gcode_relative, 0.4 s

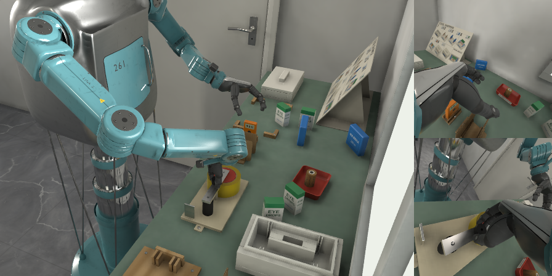R 437 -54 90, 1 -1 -100, -57 82 -1, 24, tips 15 27 124, 24 65 126, 6 66 125. L 443 223 193, 65 -50 -57, -61 -79 0, 79, tips 15 0 125, 21 -94 126, 4 -94 126. Base. Camera 774 -898 846, -33 76 -56, 91 41 2

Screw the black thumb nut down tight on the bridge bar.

T1 G91 G1 X-0.3 Y-0.4 Z0.0 A0.0 B0.1 C-40.4 S7.7
T1 M100 (thumb) 0.5 5.2 -1.9
T1 M100 (index) -0.6 -3.6 -1.5
T1 M100 (middle) -0.8 -2.8 -1.5
